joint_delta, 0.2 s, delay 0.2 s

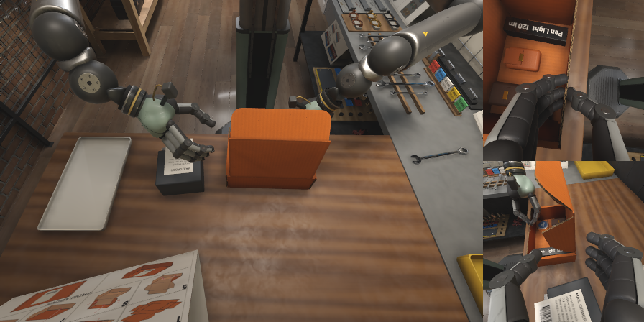R joints 71 59 -74 91 -53 34 134, 587 -179 194, 10 82 -56, 99 -10 2, 68, tips 0 -43 145, 23 43 147, 0 43 147, -23 43 147. L joints 66 42 -81 108 -60 -4 150, 481 41 66, 2 -53 -85, -100 -4 -1, 0, tips 0 11 144, 23 -3 144, 0 -4 145, -23 -5 145. Torso joints 789. Base. Camera 904 -104 612, -52 2 -86, 0 100 2

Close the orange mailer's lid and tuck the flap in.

R626448450525387412512524t500488500i500510500m500512500r500511500 L500500500500499500499500t500475486i500513493m500515492r500513493 B500500500
